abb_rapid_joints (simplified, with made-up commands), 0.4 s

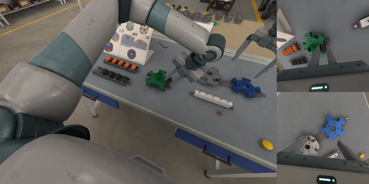R joints 101 26 -101 57 -79 90 -106, 777 -253 137, 0 0 -100, -70 -72 0, 128. L joints 104 11 -109 103 92 -94 71, 569 71 75, 12 39 -91, -29 -87 -41, 25. Torso joints 608. Base. Camera 123 32 525, 54 27 -80, 45 -89 0
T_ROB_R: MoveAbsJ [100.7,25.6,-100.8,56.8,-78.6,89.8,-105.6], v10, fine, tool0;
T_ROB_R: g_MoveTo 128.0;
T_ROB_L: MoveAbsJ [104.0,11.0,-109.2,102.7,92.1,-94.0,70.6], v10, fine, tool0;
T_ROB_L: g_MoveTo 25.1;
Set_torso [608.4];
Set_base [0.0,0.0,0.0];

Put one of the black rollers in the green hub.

T_ROB_L: MoveAbsJ [103.0,10.9,-109.8,102.6,91.0,-93.4,70.9], v30, fine, tool0;
T_ROB_L: g_MoveTo 0.0;
Set_base [-0.1,0.1,0.0];
